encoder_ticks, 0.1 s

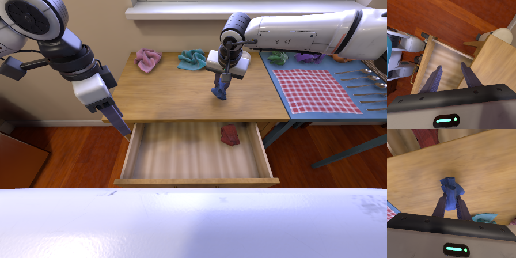R joints 98 23 -106 83 -101 72 -96, 601 -119 875, 34 -6 -94, 34 94 6, 27. L joints 88 54 -75 122 98 -102 13, 366 214 945, -3 -1 -100, 83 56 -3, 61. Torso joints 318. Base. Head 0 58. Camera 139 0 1272, 53 0 -85, 0 -100 0
3160,2306,843,2989,903,2863,951,27,3048,2664,1193,3436,3162,885,2190,61,318,0,0,2048,2047,2708

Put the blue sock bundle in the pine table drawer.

3166,2313,844,3016,902,2865,955,27,3048,2664,1194,3437,3162,885,2191,61,318,0,0,2048,2047,2708
